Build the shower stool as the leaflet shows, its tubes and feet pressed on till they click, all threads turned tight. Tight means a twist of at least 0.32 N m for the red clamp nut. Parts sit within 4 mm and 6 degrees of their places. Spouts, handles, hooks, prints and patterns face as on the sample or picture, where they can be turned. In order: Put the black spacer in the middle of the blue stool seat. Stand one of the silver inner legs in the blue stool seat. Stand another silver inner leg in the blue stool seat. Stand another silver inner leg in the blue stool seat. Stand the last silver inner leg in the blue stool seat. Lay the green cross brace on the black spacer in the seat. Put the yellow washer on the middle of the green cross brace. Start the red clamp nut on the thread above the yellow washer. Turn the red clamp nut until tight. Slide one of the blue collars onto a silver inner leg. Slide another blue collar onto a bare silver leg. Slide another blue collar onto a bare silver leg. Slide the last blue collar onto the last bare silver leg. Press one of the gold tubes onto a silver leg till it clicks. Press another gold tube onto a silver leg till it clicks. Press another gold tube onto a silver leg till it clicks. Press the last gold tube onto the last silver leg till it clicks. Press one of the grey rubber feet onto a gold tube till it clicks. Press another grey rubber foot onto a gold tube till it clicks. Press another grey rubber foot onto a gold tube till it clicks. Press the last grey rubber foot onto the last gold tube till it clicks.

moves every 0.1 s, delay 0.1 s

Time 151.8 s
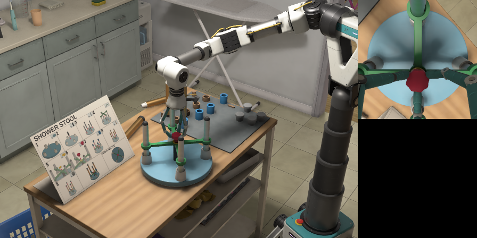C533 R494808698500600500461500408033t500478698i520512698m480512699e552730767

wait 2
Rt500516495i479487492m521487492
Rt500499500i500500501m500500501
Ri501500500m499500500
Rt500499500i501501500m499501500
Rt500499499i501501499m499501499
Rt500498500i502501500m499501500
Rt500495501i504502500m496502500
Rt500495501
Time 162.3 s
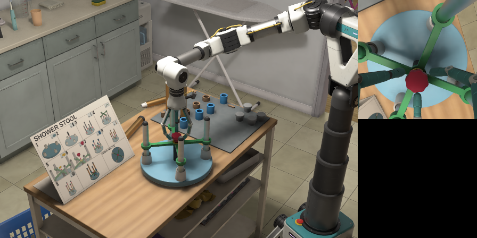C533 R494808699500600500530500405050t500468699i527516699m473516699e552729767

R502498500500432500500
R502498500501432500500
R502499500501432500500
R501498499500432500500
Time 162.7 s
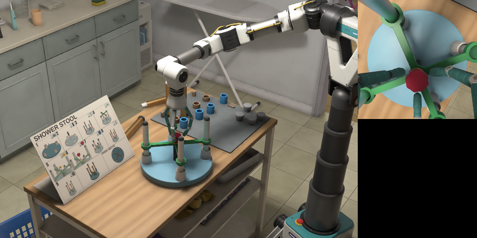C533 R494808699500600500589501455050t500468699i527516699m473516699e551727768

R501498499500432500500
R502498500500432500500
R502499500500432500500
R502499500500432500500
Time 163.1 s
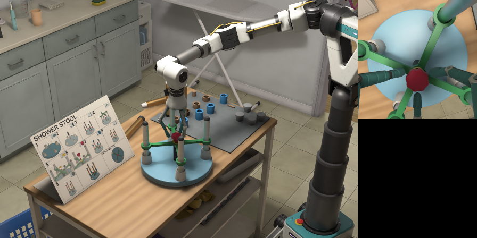C533 R494808699500600500594500533050t500468699i527516699m473516699e551726768

R502498499500432500500
R502498499500432500500
R501498500500432500500
R502499500500432500500
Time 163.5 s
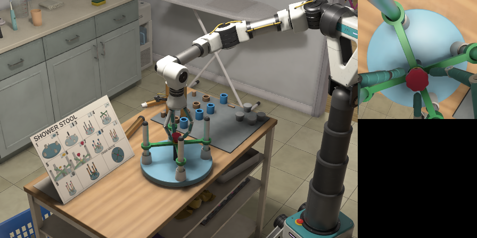C533 R494808698500600500542500591050t500468699i527516699m473516699e550724768

R502499500500432500500
R502498500500432501500
R501498500500432501500
R501498500500433500500
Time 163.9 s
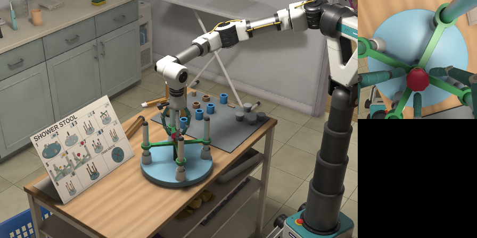C533 R494808698500600500474500596050t500468699i527516699m473516699e550723768

R502498500501433500500
R502499500501432500500
R502498499501432500500
R501498500500432500500
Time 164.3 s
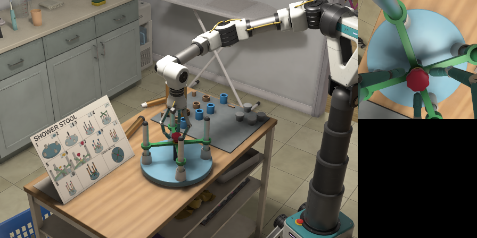C533 R494808698499600500408499539050t500468699i527516699m473516699e549722768

R502498500500432500500
R502498500500432500500
R502498500500444500500
R502499500501465500500
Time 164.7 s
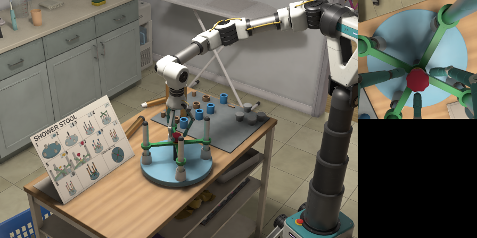C533 R494808698499600500404499471050t500468699i527516699m473516699e549721768

hold
hold
hold
hold
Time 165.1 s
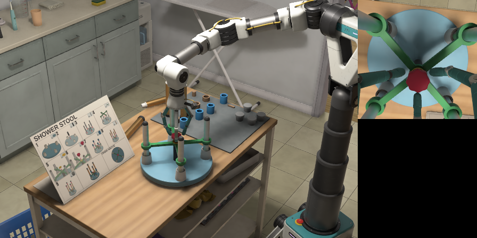C533 R494808699499600501412500452050t500468699i527516699m473516699e549720768

Rt500502500i499499500m501499500
Rt500508500i494496500m506496500
Rt500503499i496497499m504497499
Rt500517495i479487493m521488493
Rt500503501i498499501m502499501
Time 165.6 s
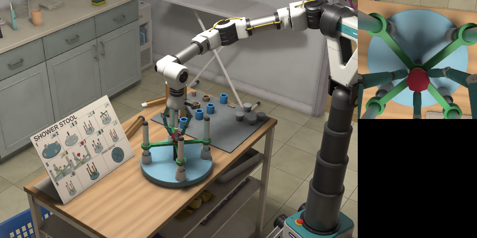C533 R494808699499600501412500452035t500477697i521512698m479512698e549720768

Rt500498501i498500500m501500500
Rt500515496i478488493m522488493
Rt500532487i459476480m542477480
R501499499500504500500t500538483i450471472m550472472
R502499499499522500500i451472473m548473473
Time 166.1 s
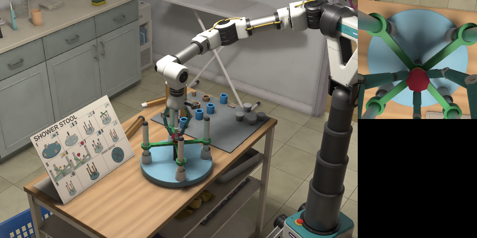C533 R494808699499600501412500453033t500479697i521512698m480511698e549720768

R501499499499544500500t500535485m547473474
R501498499500559500500m548473474
R501499499500565500500
R501499499500567500500
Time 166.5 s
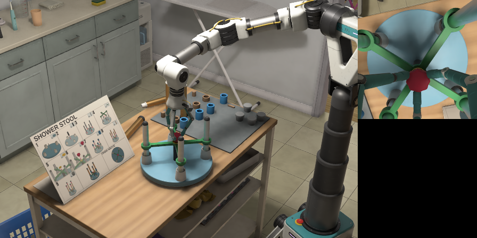C533 R494808698500600500400500500032t500479697i520512698m480511698e549721768

R501498500500568500500
R501498500500568500500
R501499500500568500500
R501499501499568501500
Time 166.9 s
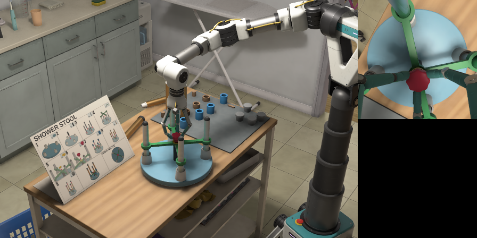C533 R494808698500600501430500571032t500479697i520512698m480511698e549722767

R502499501499568501500
R502499501499568500500
R502499501500568500500e502508497
R502499501500568500500i450473472m548474473
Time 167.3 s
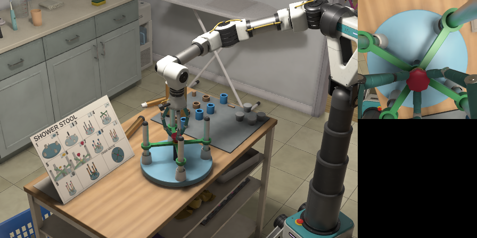C533 R494808698500600500502500600032t500478697i521511698m480511698e550723768

R502499501500568500500
R502499501500568500500
R502499501500568500500
R503498501500568501500
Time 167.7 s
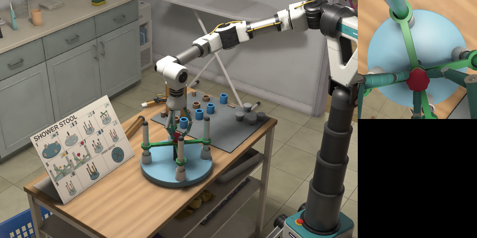C533 R494808698500600500573500568032t500478697i520511698m480511698e550725767

R503498501500568501500
R503499501500568501500
R503499500500568500500
R503499500500568500500t500536485i450473471m550474472
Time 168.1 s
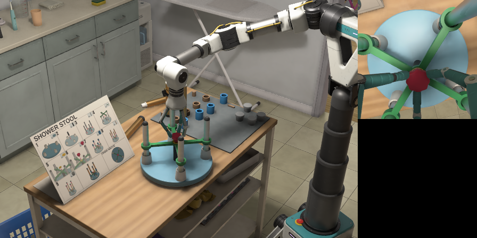C533 R494808698500600500599501485032t500478697i520512698m480511698e551726767

R503499500500568500500
R503498500500568501500
R503498500500568501500
R503498499500568501500
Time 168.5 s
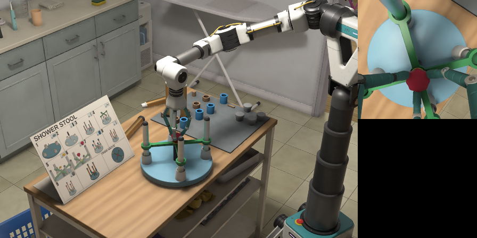C533 R494808699500600500565501424032t500479697i520512698m480511698e551728767

R503499499500568500500
R503498499500568500500
R503498499500564500500
R503498499500546500500
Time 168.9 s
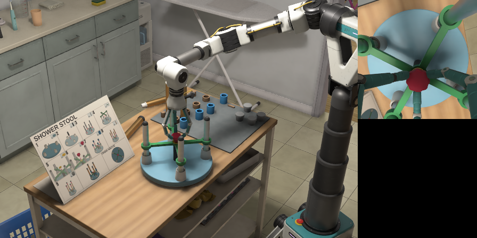C533 R494808699500600500491500400032t500479697i520512698m480511698e552730767

hold
hold
R502498499500502500500
hold
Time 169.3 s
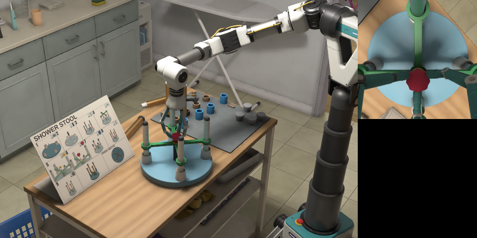C533 R494808699500600500462500408032t500479697i520512698m480511698e552730767

hold
Rt500518494i473485489m527486489
Rt500501500i500500501m500500501
Rt500499500i501500500m499500500
Rt500499500i501501500m499501500
R502499499t500499499i501501499m500501499
Rt500499500i502501500m499501500
Rt500498500i502501500m498502500
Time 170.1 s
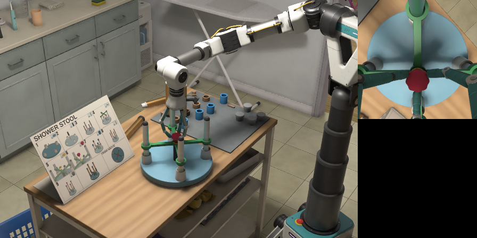C533 R494808698500600500462500408039t500475697i523513698m477512698e552730767

Rt500498500
R502499500500488501500t500499500i501501500
R502499500500467501500t500498501i502501500m498501500
R501498500500448500500t500497502i503501501m498501501
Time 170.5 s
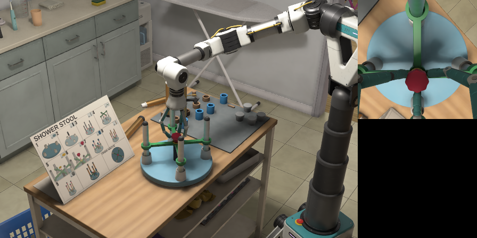C533 R494808698500600500469500405043t500473697i524514699m475514699e552730767

R501498500501437500500t500497502i502501501m498501501
R501498500501433500500t500498501m499501501
R502498500500432500500i501501500
R502498501500432500500t500499500
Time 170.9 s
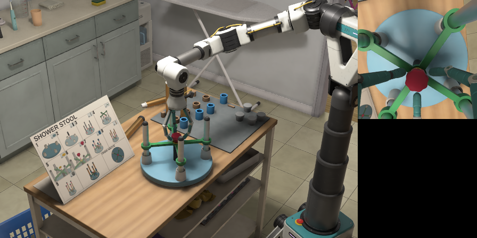C533 R494808698499600500539501408049t500469700i527515699m473515700e551728767

R502499501500432500500
R501498500500432500500
R501498499501432500500
R502498499501432500500
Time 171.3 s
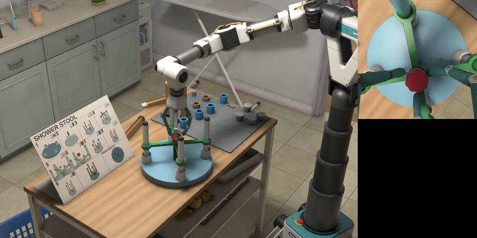C533 R494808699500600500596500474050t500469700i528516699m473516700e551726768

R502499499500432500500
R502499500500432500500
R502498500500432500500
R502498500500432500500
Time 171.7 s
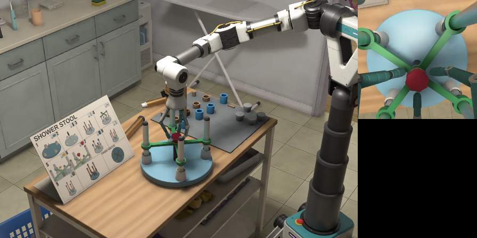C533 R494808699500600500586500551050t500469700i528516699m473516700e550725768

R502498499500432500500
R502499500500432500500
R502499500500432500500
R501498500500432500500
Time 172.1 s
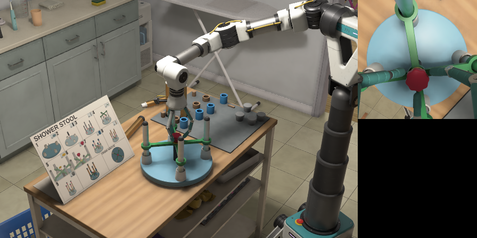C533 R494808698500600500523500597050t500469700i528516699m473516700e550723768

R501498500500432500500
R501498500500432500500
R502499500500432500500
R502499500500432500500
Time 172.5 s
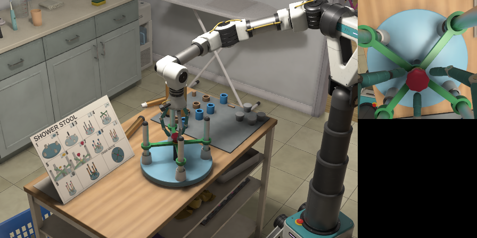C533 R494808698500600500446500584050t500469700i528516699m473516700e550722768

R502498500500432500500
R502498500500432500500
R502498500500432500500
R502498499500432500500
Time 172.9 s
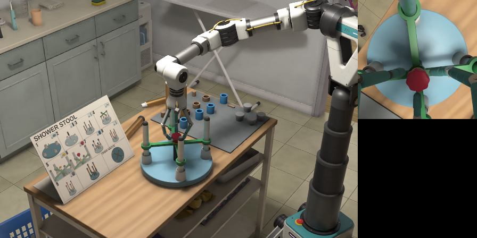C533 R494808699500600500402500520050t500469700i528516699m473516700e549721768

R501498499501432500500
R501499500501444501500
R502499500500465500500
R502499500500485500500
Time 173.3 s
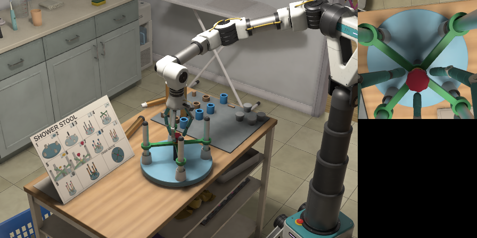C533 R494808698499600500409500458050t500469700i528516699m473516700e549720768

hold
hold
hold
Rt500505500i496498500m505497500
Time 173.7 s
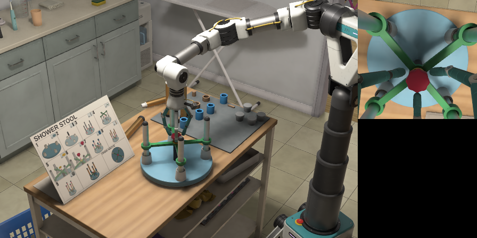C533 R494808698500600500413500451050t500469700i528516699m473515700e549720768

R502498500
Rt500505500i496498500m505497500
Rt500505500i496497500m504498500
Ri496497500
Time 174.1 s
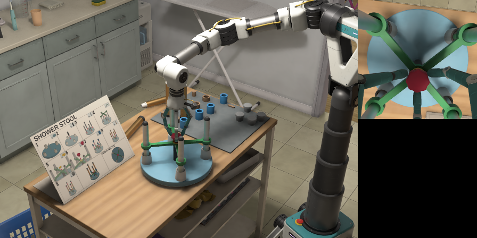C533 R494808699500600500413500451038t500476700i522513700m478513700e549720768

Rt500505499i494497499m507496498
Rt500514495i483490494m519489493
Rt500521492i473485489m529483488
R502498499500510500500t500518494i476486491m525485490
R502498499500529500500
R502498499500546500500t500518495i475486491m526485490
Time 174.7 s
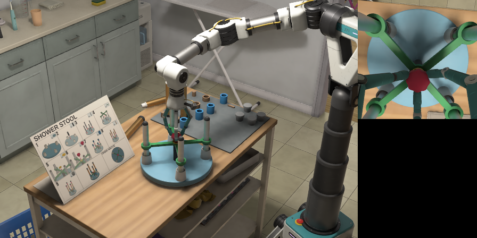C533 R494808699500600500407500462034t500478698i521512699m479512699e549720768

R502498499500555501500
R501498500500548501500t500518494
R501498500500530500500
hold
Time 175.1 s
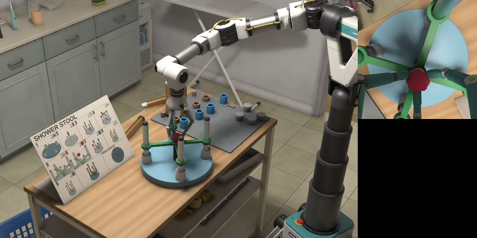C533 R494808698500600500402500517034t500478698i521512699m480512699e549721768

hold
hold
hold
R502498500500519501500
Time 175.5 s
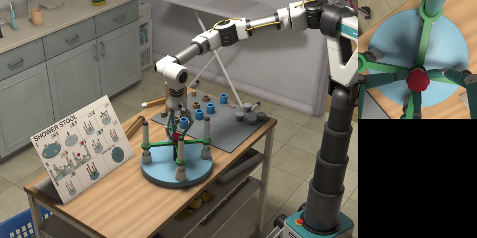C533 R494809698500600500402500520034t500478698i521512699m480511699e549721768

R502498500500539501500
R502498500499553501500
R501498500499554500500
R501498500500539500500i474486490
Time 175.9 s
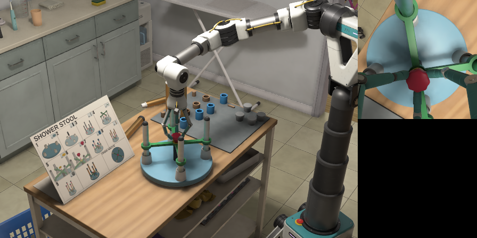C533 R494809698499600500424499564034t500478698i521512699m480512699e549722768

R501498500500522500500m526485490
Rt500520494m527485489
Ri473486489
hold
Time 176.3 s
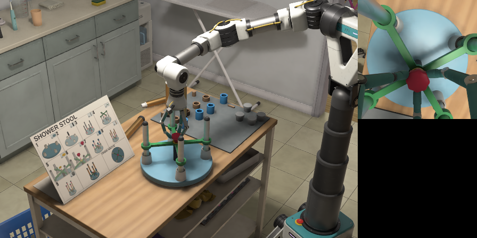C533 R494809698500600500437500578034t500477698i521512699m480511699e549722768

Rt500523492i470484487m531483487
R502498500500510500500t500527490i465481484m536480483
R502498500500529500500t500529490i463480483m538479482e501506497
R502497500500545500500i462480482m538478482
R502497500500555500500t500526491i465481484m535480484
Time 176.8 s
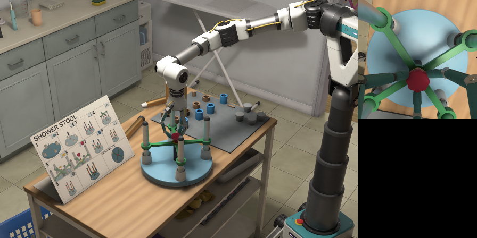C533 R494809698500600500453500588033t500478698i521512699m480511699e550723768

R502497501500547501500t500519494i473486489m527485489
R502497501500530501500t500522493i469484487m531483487
Rt500526491i465482484m535481484
Rt500530489i461479481m539478481
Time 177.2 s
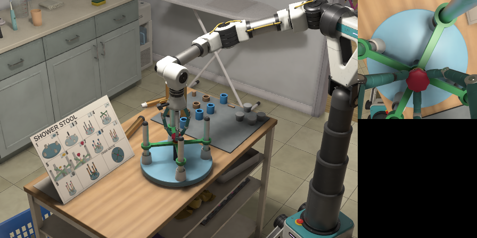C533 R494809698499600500500500600033t500478698i521512699m480511699e550724768

hold
R502497501500500500500
R502497501500503500500t500529490i461480482
R502497501500519500500
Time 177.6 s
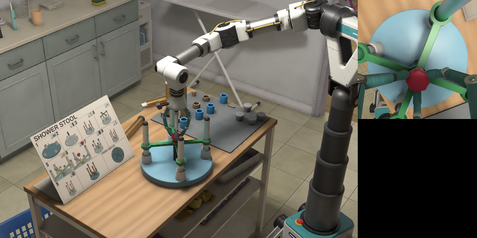C533 R494809698499600500503500600033t500478698i521512699m480511699e550724768

R502497501500537500500
R502498501500551500500i462480482m538479482
R502498501500554500500
R502497501500540500500
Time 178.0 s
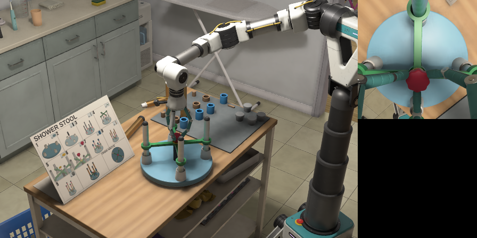C533 R494809698500600500550500586033t500478698i520512699m480511699e550724768

hold
hold
hold
R503497501500500501500
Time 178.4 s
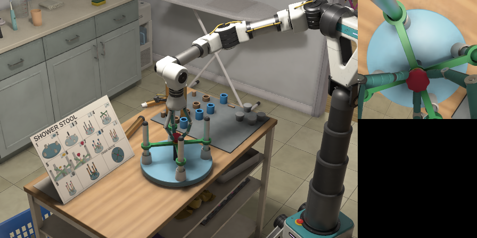C533 R494809698500600500566500575033t500478698i520512699m480511699e550725768

Rt500528490m538480482
hold
hold
R502497500500519500500
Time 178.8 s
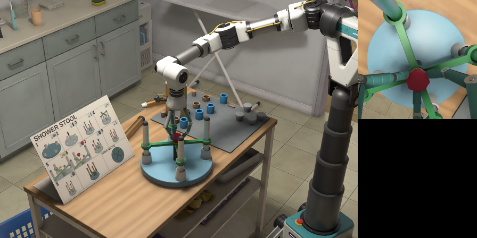C533 R494809698499600500567500575033t500478698i520512699m480511699e550725768

R502497501500538500500
R503497501500553500500
R503497500500554500500
R503497500500539500500t500529490m539479482
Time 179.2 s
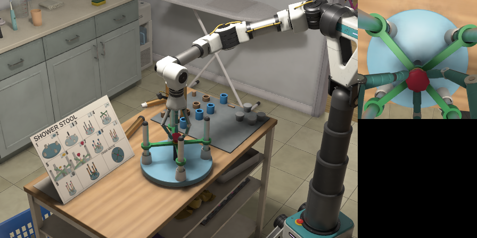C533 R494809698500600500594500534033t500478698i520512699m480511699e551726768

R503497500500521500500
hold
hold
hold
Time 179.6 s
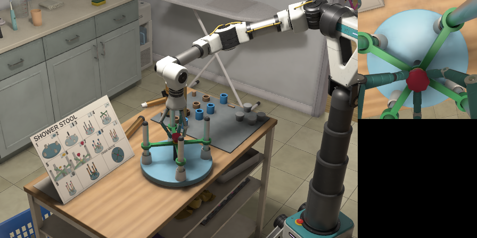C533 R494809698500600500599500516033t500478698i521512699m480511699e551726768

hold
R503497500500519501500
R503497500500539501500t500528490m538479482
R503497500500553500500
R503497500500554500500
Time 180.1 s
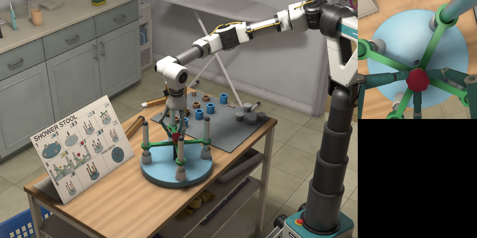C533 R494809698499600500599501489033t500478698i521511699m480512699e551726768

R503497500500540500500i460482482m537477482
Ri459484482m535475483
hold
hold
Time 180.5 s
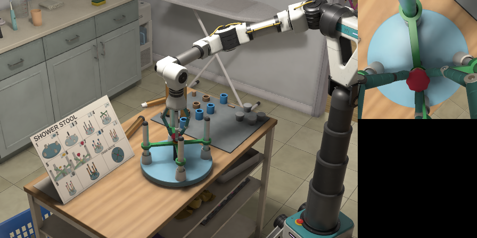C533 R494809698500600500586500449033t500478698i522509699m482514699e551727768

Rt500527491i459486482m534474483
hold
R504497500500511500500
R503497500500529500500i459487482m533474483
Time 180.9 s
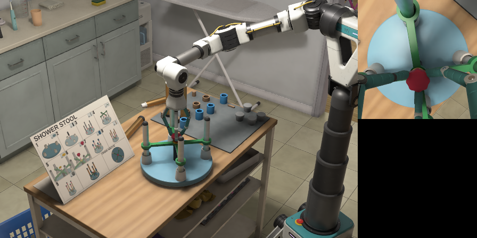C533 R494809698500600500585500447033t500478698i522510699m481513699e551727768

R503497500500546500500
R503497500500555500500
R504497500500549500500i458488482m532472483
R504497500500531500500
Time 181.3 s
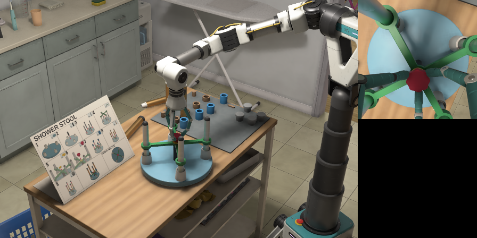C533 R493809699500600500545500410033t500478698i523508699m483515699e551728767

Rt500526491i457492482m529469483
Rt500525492i456494483m527467484
R504497499t500524492i456495483m526466484
R504497499500502500500i456496483m526466484
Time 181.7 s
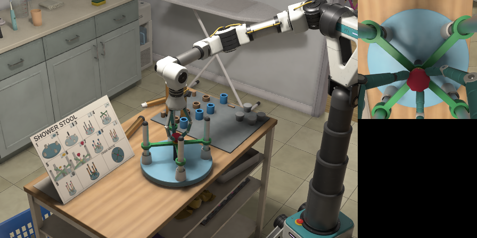C533 R494809699500600500534500406033t500478698i523508699m483516699e551728768

hold
Rt501524492i456498483m525465484
hold
R503499499t501524492i456499483m525464484
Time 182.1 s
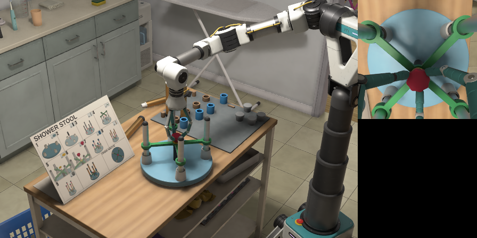C533 R494809699499600500534500406033t500478698i523508699m483515699e551728768

R503500499500503500500
R503500499500511500500t501525492i455499483m525463483
R503500499500518500500
R503500499500517500500t501526491i455497482m528464482
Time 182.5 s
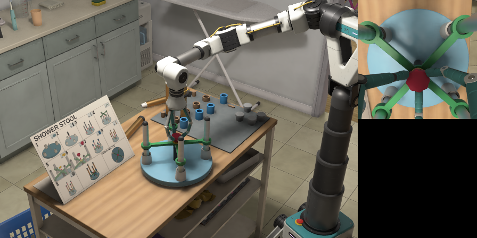C533 R494809699499600500528500404033t500478698i521510698m481513699e551728767

hold
hold
R502499499500503500500t501527491i453498481m529462481
hold
